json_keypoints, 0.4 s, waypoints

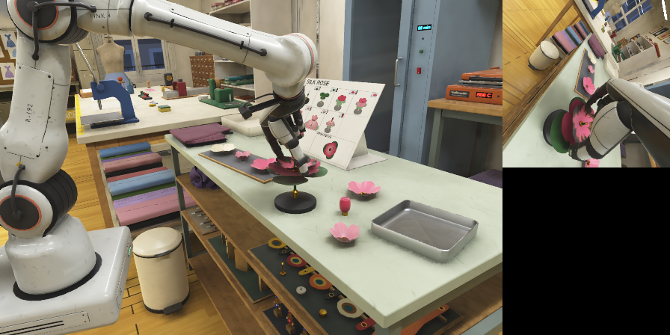R 618 71 127, 33 6 -94, -14 99 1, 72, tips 21 3 177, 21 132 178, 9 61 105, -14 57 94, -30 55 85. Base. Camera 364 -680 398, 19 92 -34, 97 -22 -6
{"arm": {"points": [578.3, 63.6, 240.2, 623.9, 25.1, 126.4, 611.3, 116.2, 127.7], "thumb": [21.3, 3.4, 176.5], "index": [21.1, 131.8, 178.1], "middle": [9.1, 61.4, 105.2], "ring": [-13.8, 56.7, 93.6], "little": [-30.0, 55.1, 84.8]}, "base": [0.0, 0.0, 0.000]}

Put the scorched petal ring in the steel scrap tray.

{"arm": {"points": [578.4, 63.5, 243.3, 622.8, 33.5, 129.6, 612.6, 107.5, 130.6], "thumb": [22.3, 17.6, 177.6], "index": [22.1, 117.0, 179.3], "middle": [9.1, 60.9, 96.9], "ring": [-13.7, 57.0, 86.8], "little": [-28.8, 56.7, 78.0]}, "base": [0.0, -0.1, 0.000]}
